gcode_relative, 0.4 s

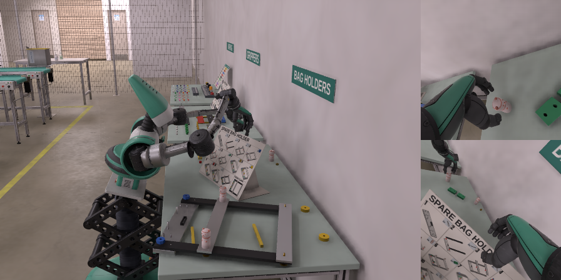R 582 30 297, 0 0 -100, 83 56 0, 45, tips 15 17 124, 21 76 125, 4 76 125, -13 77 122, -28 79 109. L 680 564 89, 0 1 -100, -87 -50 -1, 54, tips 15 -12 124, 23 -82 125, 6 -82 125, -10 -40 66, -21 -39 60. Base. Camera 272 -1842 821, 8 95 -30, 100 -8 0

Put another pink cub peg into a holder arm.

T1 G91 G1 X0.0 Y0.0 Z0.0 A0.0 B0.0 C0.0 S44.9
T2 G91 G1 X-0.1 Y-1.0 Z-8.4 A-0.5 B0.0 C0.0 S54.5
